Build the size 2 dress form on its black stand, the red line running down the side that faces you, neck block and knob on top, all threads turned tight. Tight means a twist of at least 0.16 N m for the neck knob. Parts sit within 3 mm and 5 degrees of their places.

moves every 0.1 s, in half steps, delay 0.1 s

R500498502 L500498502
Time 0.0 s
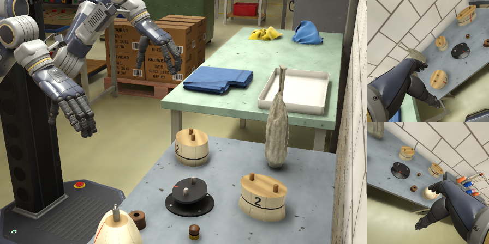C523 R434602491500600500589500454096t515488623i521606624m504606625r487607622l472604602e359605520 L479591569500600500411500546096t515512623i521394624m504394625r487393622l472396602e406594602

R500494502 L500494502
R500480502e500482500 L500482502e500482500
R500464502e500466502 L498466502e500466502
R497452504e500454498 L497452504e500454500
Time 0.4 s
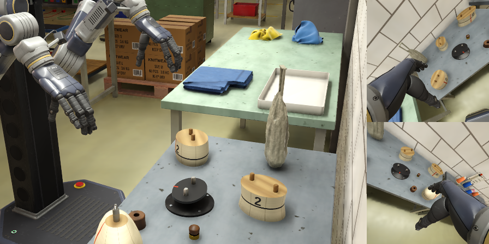C523 R434598491500600500589500454096t515488623i521606624m504606625r487607622l472604602e359601519 L479587569500600500411500546096t515512623i521394624m504394625r487393622l472396602e406590601

R497446504e501452492 L499446504e503450494
R500448502e501454494 L500450502e503452494
R500456502e500458498 L500456502e500458498
R500462502e500462502 L499462504e500462502
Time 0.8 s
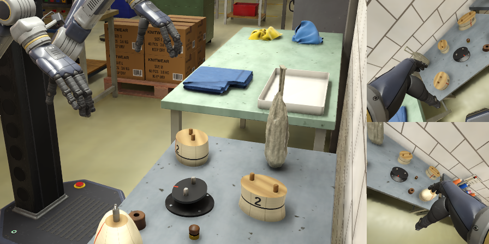C523 R434587491500600500589500454096t515488623i521606624m504606625r487607622l472604602e359591518 L479576569500600501411500546096t515512623i521394624m504394625r487393622l472396602e407580600

R500464502e499464504 L499464504e499464504
R500474502e498470512 L500474502e499470508
hold
hold
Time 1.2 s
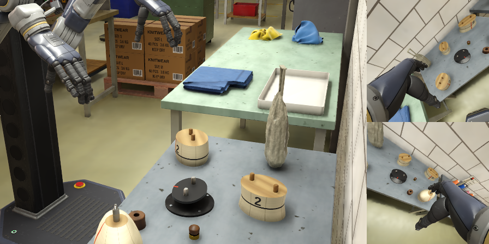C523 R434582491500600500589500454096t515488623i521606624m504606625r487607622l472604602e359585520 L479571569500600500411500546096t515512623i521394624m504394625r487393622l472396602e406574602

hold
hold
R499496504
B501499502
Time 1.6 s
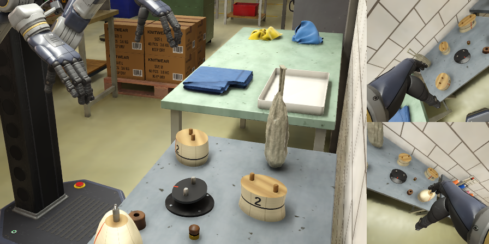C523 R434582491500600500589500454096t515488623i521606624m504606625r487607622l472604602e359585520 L479571569500600501411500546096t515512623i521394624m504394625r487393622l472396602e406574602

B505495512
B511488528
B517481545
B522475557
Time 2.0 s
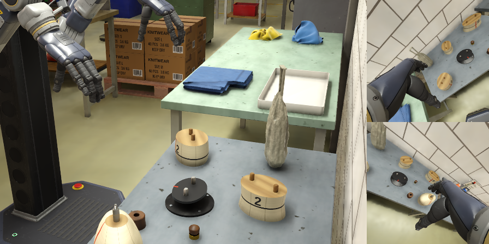C523 R445582490500600500592500461096t515488623i521606624m504606625r487607622l472604602e368585512 L484571571500600500408500539096t515512623i521394624m504394625r487393622l472396602e409574597

B525473563
L500500502 B526473564
B524475559
B519479549
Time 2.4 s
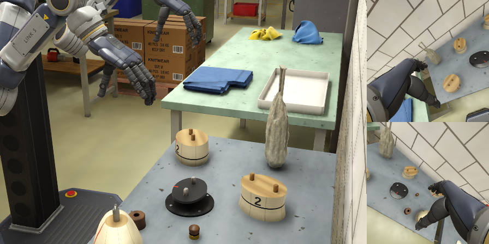C523 R474582488500600501598500479096t515488623i521606624m504606625r487607622l472604602e394585496 L496571575500600501402500521096t515512623i521394624m504394625r487393622l472396602e418574587

B513486535
B506493518
hold
hold
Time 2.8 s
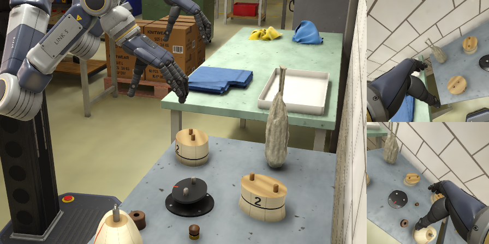C523 R483582489500600500599500485096t515488623i521606624m504606625r487607622l472604602e403585491 L500571577500600500401500515096t515512623i521394624m504394625r487393622l472396602e421574584

hold
hold
hold
hold
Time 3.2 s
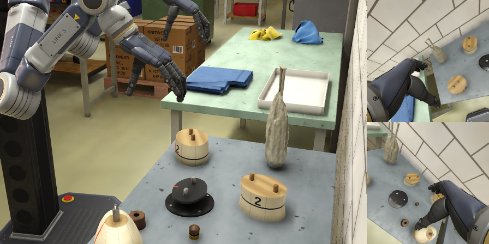C523 R483582489500600500599500485096t515488623i521606624m504606625r487607622l472604602e403585492 L500571577500600501401500515096t515512623i521394624m504394625r487393622l472396602e421574584

hold
hold
hold
hold
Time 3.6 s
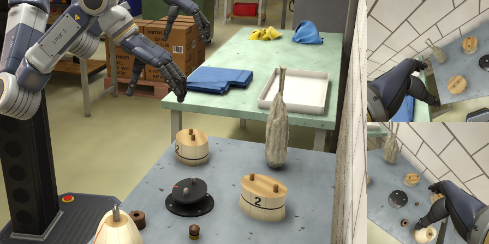C523 R483582489500600500599500485096t515488623i521606624m504606625r487607622l472604602e403585492 L500571577500600500401500515096t515512623i521394624m504394625r487393622l472396602e421574584

hold
Ri501500500r500487501l500497502
Ri502500500m501500500r500460494l502476507
Rm502500500r502439468l506444494
Ri502500500m502500500r503448451l507438465
Rr502474452l505460454
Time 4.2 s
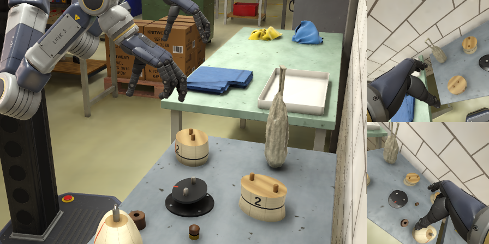C523 R483582489500600500599500485096t515488623i523605624m506606625r489546594l477550598e403585492 L500571577500600500401500515096t515512623i521394624m504394625r487393622l472396602e421574584

Rr501494473l502489463
Rl500500487
Rt500501501i500497501m500498500r500500497l500501494
R501488506500498500500t500510501i500487501m500490500
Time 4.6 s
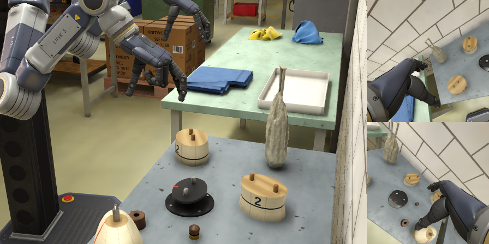C523 R483582489500600500599500485096t515488623i524605624m506606625r490540567l478538562e403585492 L500571577500600500401500515096t515512623i521394624m504394625r487393622l472396602e421574584

R502474511500492498500t500511501i500485501m500488500
R510482528499478496500t500515501i500488500m500488500
R520506550499462494500t500504501i500502500m500499500
R528530565501450492500t500517501i499495501m500492500r500500498l501501499
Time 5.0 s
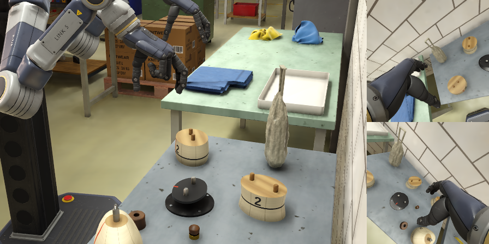C523 R486580495502600500600498501075t515502625i524591626m506593625r490540566l478539560e405584490 L500571577500600500401500515096t515512623i521394624m504394625r487393622l472396602e421574584

R531546574502442490500t500503500i500498500m500495500r501500500l501500500
R532554578502438490500t500514500i500493500m500492500r500500499l501500499
R530556578504438490500t500495499i500504499m500499500r500500501l500500501e504516523
R528558577506438491500t500496499i500501499e507512517
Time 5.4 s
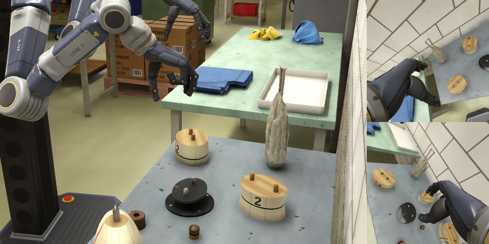C523 R493591511508600504589491545061t515512625i524588626m506587625r490540565l479539559e406589497 L500571577500600500401500515096t515512623i521394624m504394625r487393622l472396602e421574584

R526560577506438489500e516508513
R526562577508440491500
R526562577507440493500
R524564577507440493500
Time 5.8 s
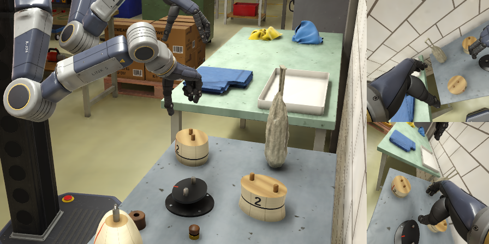C523 R499605528509599514559483579068t515505624i523589625m506588625r490540566l479539560e412589498 L500571577500600500401500515096t515512623i521394624m504394625r487393622l472396602e421574584

R522564577509440493500
R520566578511440496500
R520566578511440496500
R520570576509442495500
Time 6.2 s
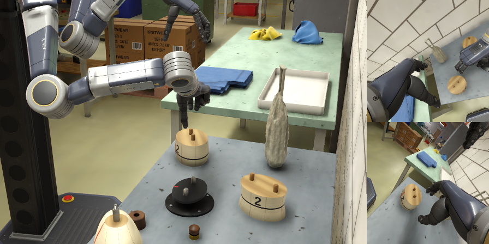C523 R503618543505597524523476594068t515505624i523589625m506588625r490540566l479539560e422588498 L500571577500600500401500515096t515512623i521394624m504394625r487393622l472396602e421574584

R517572572509446497500
R511564557506458499500
R507554534504474499500
R502534514
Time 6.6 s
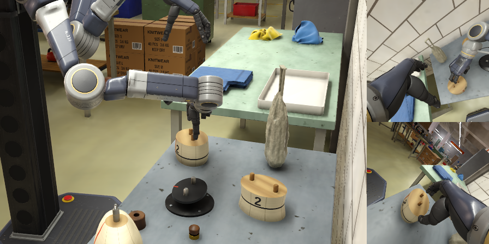C523 R507633557496595529488470595068t515505624i523589625m506588625r490540566l479539560e440583503 L500571577500600500401500515096t515512623i521394624m504394625r487393622l472396602e421574584

R497512506500498500500
R498500502
hold
hold
R500512502
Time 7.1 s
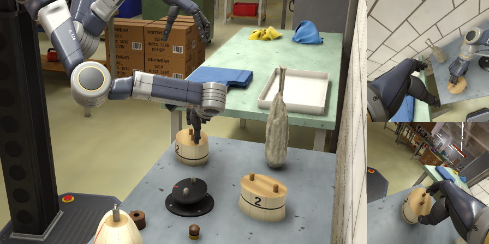C523 R507636558495595530486470594068t515505624i523589625m506588625r490540566l479539560e443583505 L500571577500600500401500515096t515512623i521394624m504394625r487393622l472396602e421574584

R500530500e508496503
R498538502
R500536502
R500524502
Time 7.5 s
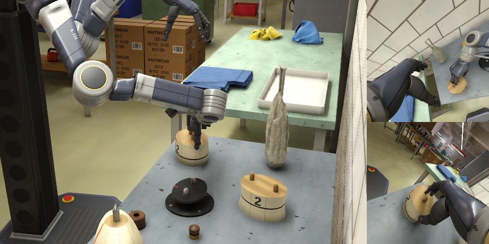C523 R507641558495595530486470594068t515505624i523589625m506588625r490540566l479539560e445582506 L500571577500600500401500515096t515512623i521394624m504394625r487393622l472396602e421574584

hold
hold
R498498502
hold
hold
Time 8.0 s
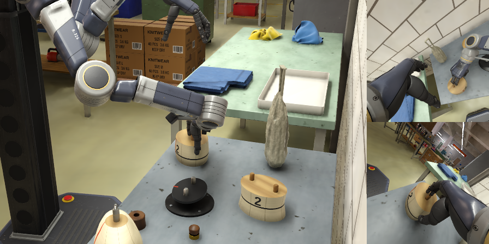C523 R507645558495595530486470594068t515505624i523589625m506588625r490540566l479539560e445583507 L500571577500600500401500515096t515512623i521394624m504394625r487393622l472396602e421574584

R497496504
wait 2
R498500502t500503500i500497500m500498500
Rt500511500i500489500m500490500
Rt500513500i500487500m500488500
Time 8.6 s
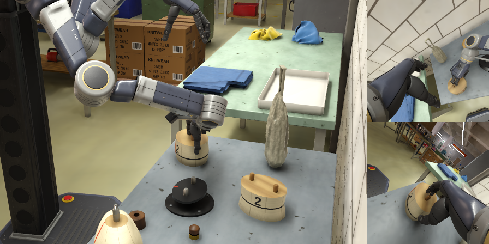C523 R507644558495595530486470594066t515506624i523587625m506588625r490540566l479539560e445583507 L500571577500600500401500515096t515512623i521394624m504394625r487393622l472396602e421574584

Rt500512500i500488500m500488500
Rt500503500i500500501m500500499l500500499
Rt501508499i500499500m500500499r500500498l500500498
Rt501515498i499496499m500497498r500500497l501500497
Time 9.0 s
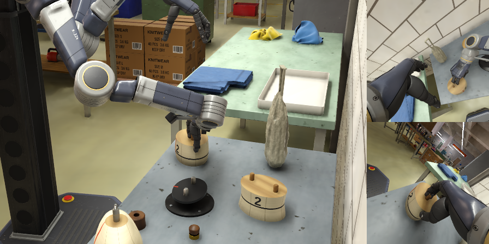C523 R507644558495595530486470594048t515516624i524578626m506579625r490540566l478539559e445583507 L500571577500600500401500515096t515512623i521394624m504394625r487393622l472396602e421574584

Rt501515498i499493499m500494499
Rt501517497i499489498m500489498r500500497l501501497
R498486500i499489498m500488498r500500497
R498468498t501516497i499489498l500500498
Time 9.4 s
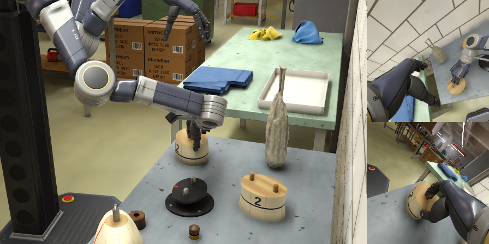C523 R507644558495595530486470594041t515519624i524575625m505576625r490540562l479540556e445583507 L500571577500600500401500515096t515512623i521394624m504394625r487393622l472396602e421574584

R495452479500506500500t501518497m501490498r500500497l500500498
R492440450500512498500t501518496m501489497l500500498
R488438423502516500500
R485446402502520500500r500501497l500501498e452494456
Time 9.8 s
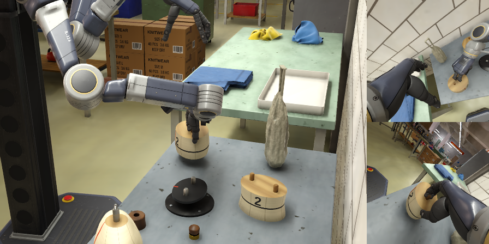C523 R506632548498595530493470595039t515520624i525572625m505577625r490540559l479540553e437583501 L500571577500600500401500515096t515512623i521394624m504394625r487393622l472396602e421574584

R485454392500524500500e452492458
R484460388500524500500t500516497i498494499l500501498e455492464
R484468388500524500500t499491502i500505502m501503502r500501501l500500501e463492468
R484472388500524502500t499485504i501507502m501507503r500499507l500498505e467488468
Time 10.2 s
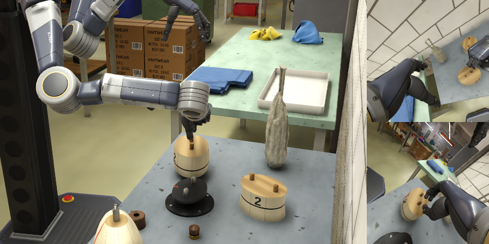C523 R503624523504595530510469595018t516534622i523567624m506567623r490541557l478541552e427582492 L500571577500600500401500515096t515512623i521394624m504394625r487393622l472396602e421574584

R484478398500522502500t499486503e476486474
R491488442
R496496485i500501500m500501500r500500502l501500502
Rr500500502l501500502
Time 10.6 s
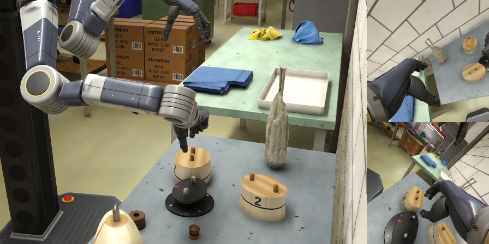C523 R501621509506595530520469593038t515520625i524573625m507573625r490540564l478539557e423580489 L500571577500600501401500515096t515512623i521394624m504394625r487393622l472396602e421574584

R500498502500500500500 B500500499
Rr500500502l500500502 B500496490
B498490473
B497483457
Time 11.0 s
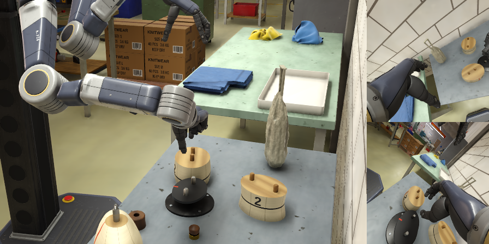C523 R499621506507595530522470593039t515520625i524574625m507574625r490540566l479539559e422580488 L500571575500600500401500517096t515512623i521394624m504394625r487393622l472396602e421574584

R494500497 B497480448
B497481450
B497485462
B499493482
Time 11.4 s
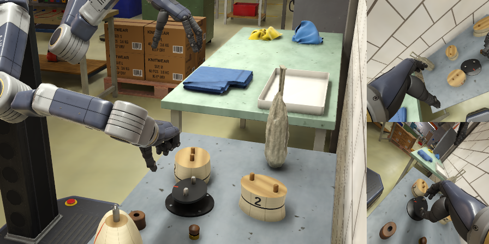C523 R480621482512595529536469588039t515520625i524574625m507574625r490540566l479539559e401580476 L491571549500600501405500532096t515512623i521394624m504394625r487393622l472396602e415574571

hold
hold
hold
hold
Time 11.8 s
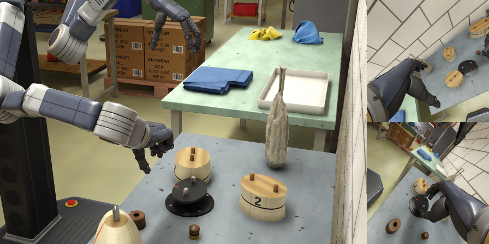C523 R481621483511595528536469588039t515520625i524574625m507574625r490540566l479539559e400580476 L492571550500600500405500532096t515512623i521394624m504394625r487393622l472396602e415574570

hold
hold
hold
hold
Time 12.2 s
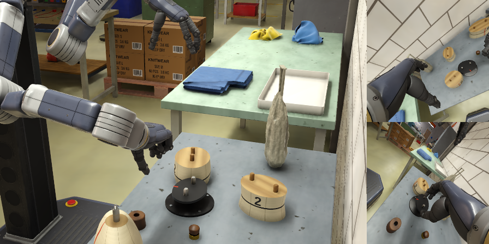C523 R480621482512595529537469588039t515520625i524574625m507574625r490540566l479539559e400580476 L492571549500600501406500533096t515512623i521394624m504394625r487393622l472396602e415574570

hold
Li501500500r500505501
Lm501500500r500528499l501515506
Li502500500m502500500r501560478l505546502
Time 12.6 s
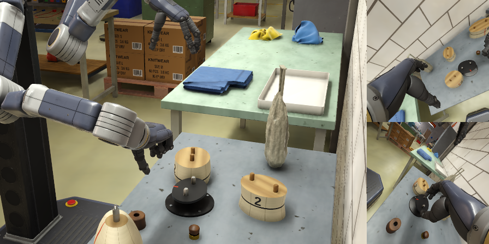C523 R480621482512595529536469588039t515520625i524574625m507574625r490540566l479539559e400580476 L492571549500600500405500533096t515512623i522395624m504394625r487401623l472398604e415574570

Lr502560452l507564478
Lr503536447l506549454
Lr502509465l503521458
Ll500500478
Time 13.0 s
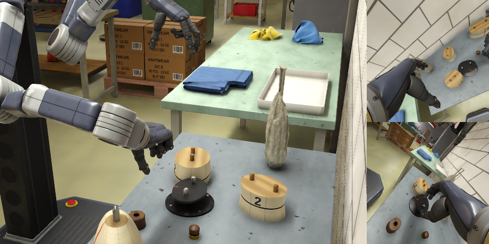C523 R480621482512595529536469588039t515520625i524574625m507574625r490540566l479539559e400580476 L492571549500600500405500533096t515512623i523394624m506394625r490460570l478463568e415574570

Ll500499493
L500502502500504500500t500494501i501510501m500507500r500500499l501499496
L502508500498510498500t500488501i501515501m500512500
L506522501497520495500t500488501i500514501m500512500
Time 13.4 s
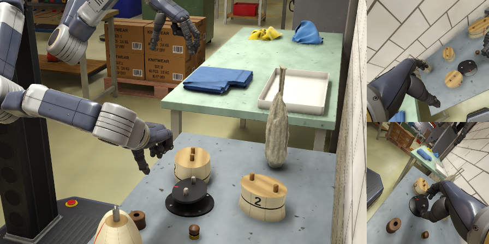C523 R480621482512595529536469588039t515520625i524574625m507574625r490540566l479539559e400580476 L492571549500600500406500535096t515509624i524400625m506397625r490460567l478461560e415574570

L510550502497534493500t500488500i500504500m500511500
L514572502495544491500t500495500i500503500m500505500
L518584501492550489500t500498500i500499500m501500500
L518590501489554490500t500492500i500505500m500503500r500500499e510558575
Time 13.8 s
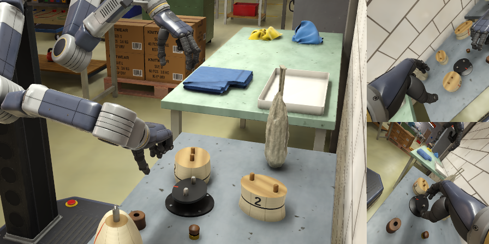C523 R480621482512595529536469588039t515520625i524574625m507574625r490540566l479539559e400580476 L495586548506600496422508563073t515497624i524410626m506409625r490460566l479461560e417586582

L518592501489554492500t500498500i500501500m500502500e515548571
L520592501489554492500t500491500i500504500m500505500e519540568
L520594501487554492500t500502500i500499500m500501500e525532559
L520594501487552494500e528522539
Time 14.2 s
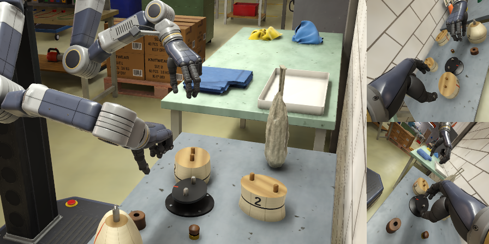C523 R480621482512595529536469588039t515520625i524574625m507574625r490540566l479539559e400580476 L500606547508599485455517588063t515490624i524413626m506412625r490460566l479461559e421595597

L520594501487552496500i500499500e536510516
L520594501486552498500e545498495
L520592501486552498500t500501500e556490481
L516578499488544498500
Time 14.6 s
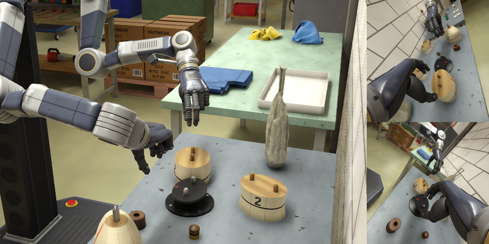C523 R480621482512595528536469588039t515520625i524574625m507574625r490540566l479539559e400580476 L503625547503597475486525596068t515494624i524412626m506412625r490460566l479461559e427596598

L512556500492532499500
R498498502 L506536501494518497500
L502516502498508498500
hold
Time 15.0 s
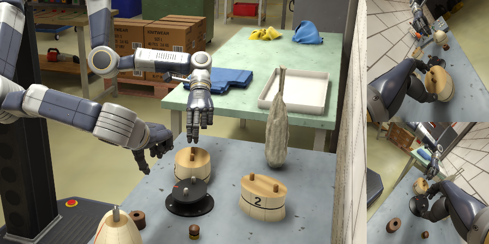C523 R480621482512595529537469588039t515520625i524574625m507574625r490540566l479539559e400580476 L506636546498595470507530595068t515494624i524412626m506412625r490460566l479461559e437594595

L498498502500500500500
hold
hold
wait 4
L499516504
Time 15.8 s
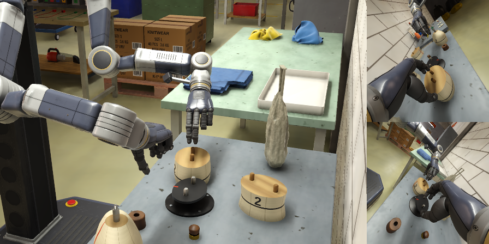C523 R480621482512595529536469588039t515520625i524574625m507574625r490540566l479539559e400580476 L506636546498595470507530595068t515494624i524412626m506412625r490460566l479461559e437594595

L499534504
L499540504
L500536502
L500520502
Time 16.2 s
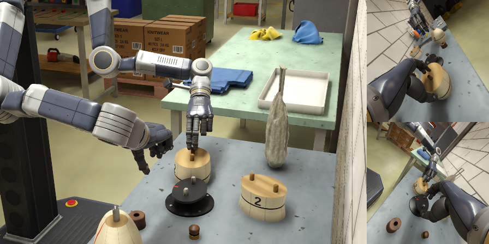C523 R480621482512595529536469588039t515520625i524574625m507574625r490540566l479539559e400580476 L506643547498595470507530595068t515494624i524412626m506412625r490460566l479461559e438594596

hold
hold
Lt500496500i500503500m500504500
L500500502t500488500i500511500m500512500
Lt500488500i500511500m500512500
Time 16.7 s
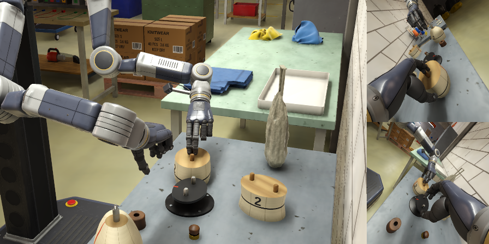C523 R480621482512595529536469588039t515520625i524574625m507574625r490540566l479539559e400580476 L506645547498595470507530595067t515494624i524412626m506412625r490460566l479461559e438594597

Lt500489500i500511500m500510500
Lt500497500i500505500m500501500
Li500502500m500501500
Lt501491499i499504499m500504499r500500498l500500498
Lt501483497i499507498m500509497r500500497
L498498502t501482496i499508498l501500497
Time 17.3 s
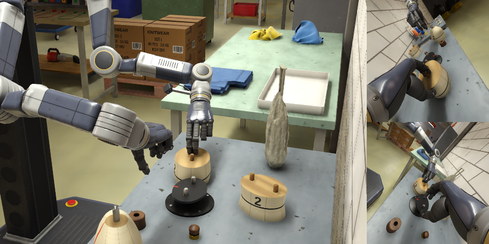C523 R480621482512595529536469588039t515520625i524574625m507574625r490540566l479539559e400580476 L506645547498595470507530595046t515484625i524423626m506423625r490460565l479461558e438594596

L498492502t501481496i499511498m500510497r500500497
L500484502m500510498r500500497l501499498
L500476502i498513498l500500498
L498474502t502483497i497515498m501504500r500500497l500500498
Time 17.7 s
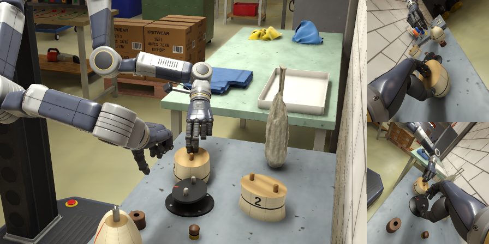C523 R480621482512595529536469588039t515520625i524574625m507574625r490540566l479539559e400580476 L506643547498595470507530595038t515480624i526423625m505431623r490460561l479460556e438594596

L498482502
Lt502486497i497510498m501504499r500499497l500499498
L500496502t501490498i497507499m501502499l500499498
Lt501494499i498506499m501501500r500499498l500499498
